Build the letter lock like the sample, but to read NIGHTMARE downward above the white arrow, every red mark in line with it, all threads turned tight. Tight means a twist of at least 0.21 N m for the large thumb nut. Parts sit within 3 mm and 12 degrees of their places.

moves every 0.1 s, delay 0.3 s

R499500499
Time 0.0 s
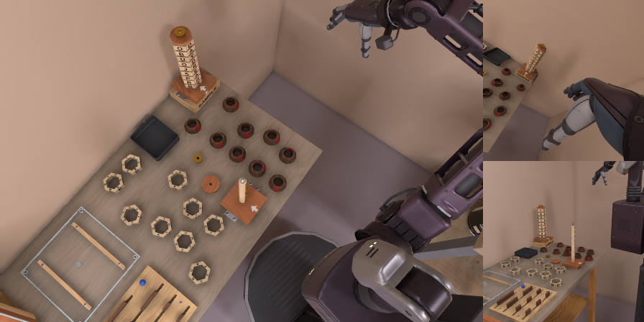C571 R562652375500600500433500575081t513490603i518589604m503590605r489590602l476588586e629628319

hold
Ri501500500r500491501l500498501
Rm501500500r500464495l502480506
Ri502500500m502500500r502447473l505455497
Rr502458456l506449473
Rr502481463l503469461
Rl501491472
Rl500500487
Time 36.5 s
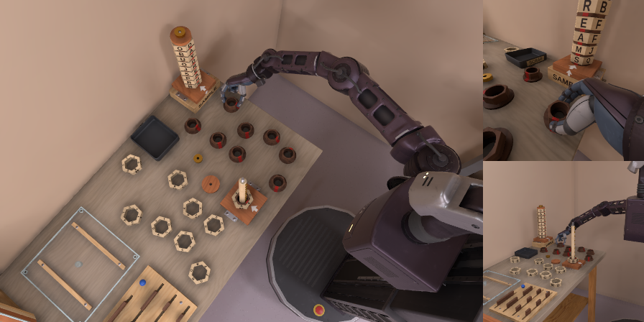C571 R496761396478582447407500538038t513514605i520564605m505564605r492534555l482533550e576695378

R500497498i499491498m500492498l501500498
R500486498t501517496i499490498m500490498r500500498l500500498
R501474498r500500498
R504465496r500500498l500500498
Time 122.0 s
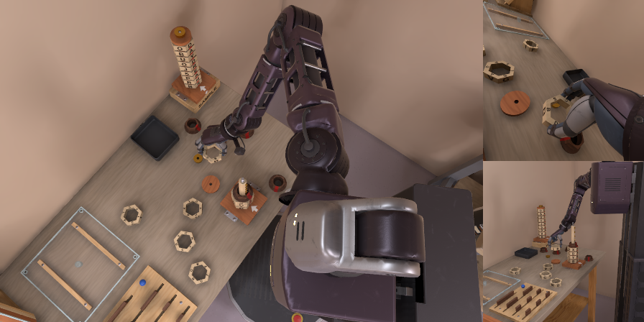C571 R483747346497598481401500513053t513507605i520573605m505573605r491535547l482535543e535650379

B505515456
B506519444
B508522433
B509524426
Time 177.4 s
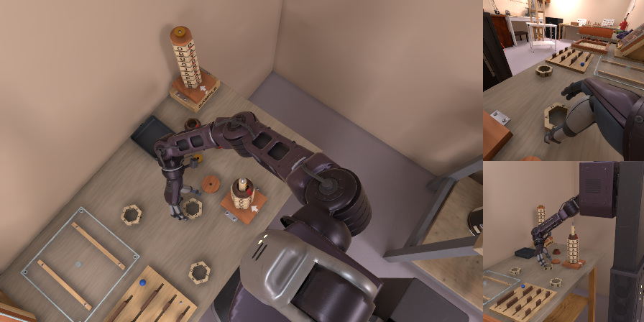C571 R466758305550582471450500413070t512498605i520580606m505580606r492533555l482533550e506685331

Rt500508500i499497500m500496499r500501498l500500499
R500500499t500502500i499500500m500499500r500501500l501500500
Rt500507500i500497500m500496500r500500499l500500499
Rt500503500i500496500m500495500r500500501l500500501
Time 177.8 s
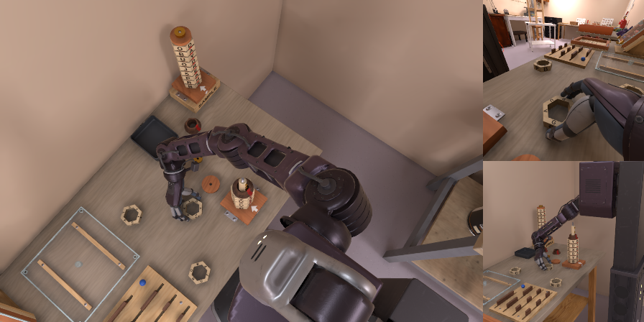C571 R466762305550582471450500414061t512503605i520577606m505576605r492534555l482533549e504688327

Rt500500499i500497500
Ri500501500m500499500
Rt501508500i500499500m500498500r500500499
Rt501515500i500496500m500496500r500500497l501500498
R500497499t501517499i500494500m500493499
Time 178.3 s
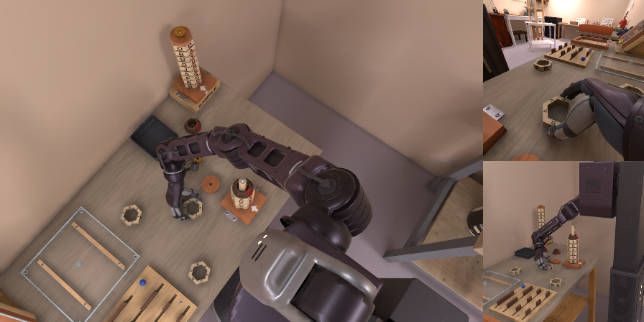C571 R466762305550582471450500414057t512504604i520574606m505573605r492534555l482533550e504688327

R500483499t500514499r500500498
R499466497500502500500t500515499i499491500m500490499r500500498l500500498
R496452493500509500500r500500498
R494448488500516500500r500500498l500500498
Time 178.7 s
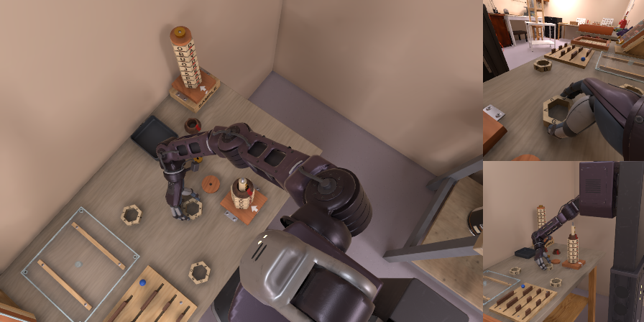C571 R466760305550582471450500413054t513508604i520574606m505574605r492534553l483533548e505687329

R493450484500520500500
R492453482499521500500i500493500m500492499r500500498l500501498
R491456481499522500500
R491459482499522500500
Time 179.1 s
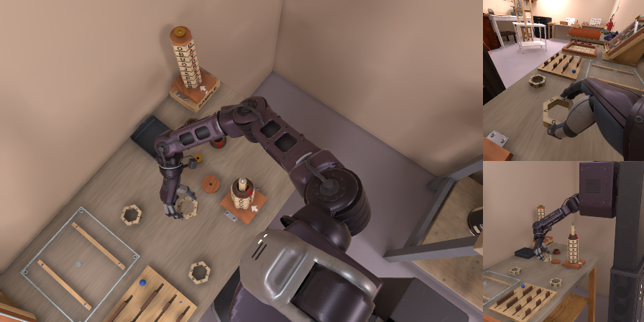C571 R464742301544582464436501423053t512507605i520573606m505573606r492534550l482533546e516677343

R492460482499521500500r500501498l500501498
R492461482499520500500e506469515
R492464481499518500500e489446514
R494469483499516500500e473425508
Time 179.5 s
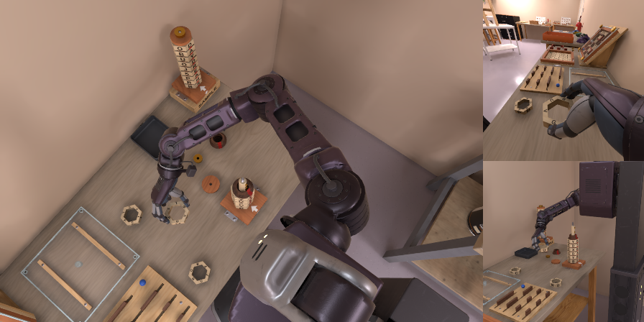C571 R460725294531582452416500445053t512507605i520573606m506573606r492534548l482534544e523668351

R494471486499516499500r499501500e466417499
R493469487500519499500
R492465486501521500500
R492463485501521500500
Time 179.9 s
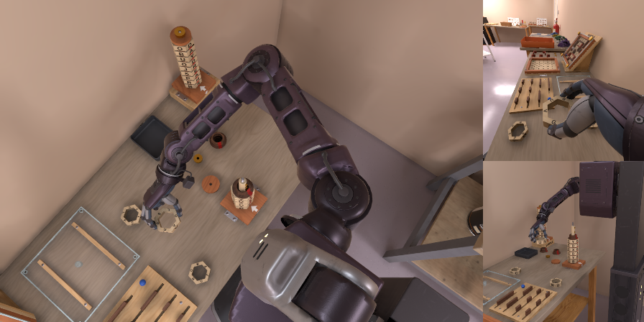C571 R457712288520581445406499466053t512507605i520573606m506573606r492535547l482535543e515643354

R492464485501520500500
R492468485500518500500
R494473487500515500500e493470481
R495478489500512500500t501517499r500501499e497479487
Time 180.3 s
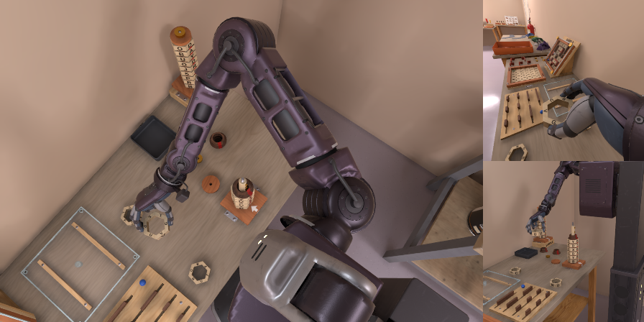C571 R453698282504582443400500493053t512507605i520573606m506573606r491535547l482535543e505616345

R497483491500510500500e499486491
R498490494
R499496497500502500500
hold
